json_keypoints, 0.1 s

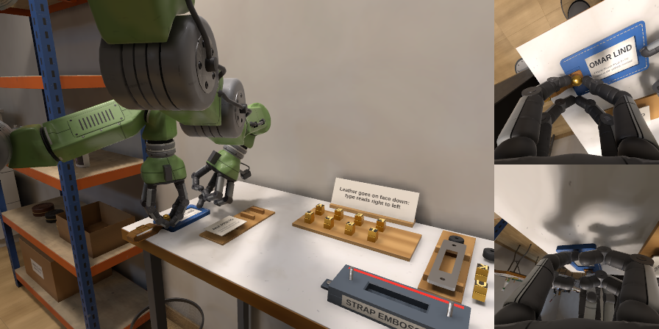R 431 91 22, -51 28 -81, -28 -95 -16, 0, tips 0 -1 147, 18 11 109, -18 11 108, -18 -11 109. L 313 78 29, 2 0 -100, 91 -42 2, 14, tips 19 15 147, 18 -15 147, -18 -8 147, -18 5 147. Base. Camera -103 -476 336, 76 59 -27, 61 -79 -1
{"right": {"points": [491.3, 56.4, 119.8, 433.5, 100.1, 23.6, 427.9, 81.1, 20.5], "thumb": [-0.5, -1.0, 147.0], "index": [18.4, 11.0, 108.6], "middle": [-18.4, 11.2, 108.2], "ring": [-18.4, -11.4, 108.6]}, "left": {"points": [310.8, 78.0, 148.6, 328.3, 71.0, 28.8, 297.4, 85.3, 28.3], "thumb": [18.6, 14.8, 146.6], "index": [18.4, -15.3, 147.0], "middle": [-18.4, -8.2, 146.7], "ring": [-18.4, 4.8, 146.5]}, "base": [0.0, 0.0, 0.000]}

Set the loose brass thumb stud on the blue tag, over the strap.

{"right": {"points": [489.6, 56.8, 110.4, 433.5, 104.0, 14.2, 425.3, 76.2, 9.9], "thumb": [6.1, -14.8, 153.9], "index": [18.4, 10.9, 108.7], "ring": [-18.4, -11.2, 109.4]}, "left": {"points": [311.3, 79.2, 147.8, 329.6, 70.7, 28.2, 296.9, 86.1, 27.5], "thumb": [18.6, 16.2, 146.5], "index": [18.4, -16.8, 147.0], "middle": [-18.4, -9.7, 146.7], "ring": [-18.4, 5.7, 146.2]}, "base": [-0.1, 0.1, 0.000]}
